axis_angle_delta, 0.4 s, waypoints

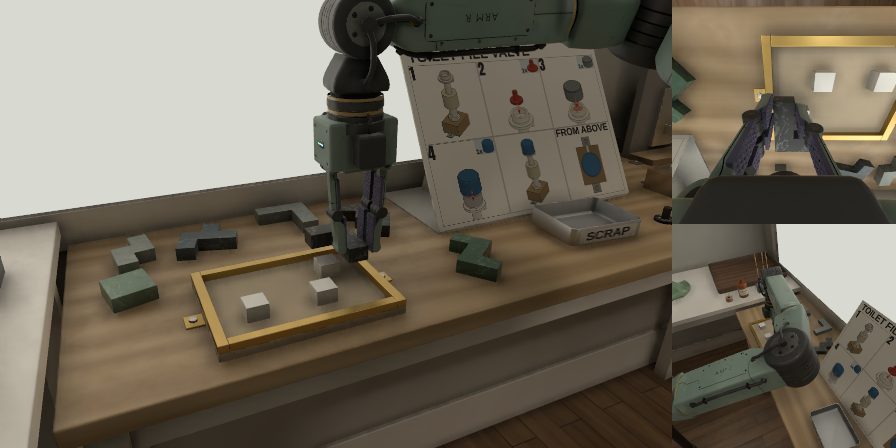R 623 252 72, 0 0 -100, -4 100 0, 26. Base. Camera 94 480 344, 85 -33 -41, -36 -93 0

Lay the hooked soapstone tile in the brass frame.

position: 0.0 0.0 -0.2; rotation: 0.23 -0.95 -0.23 0.2; gripper: 1.5
base: 0.0 0.0 0.0
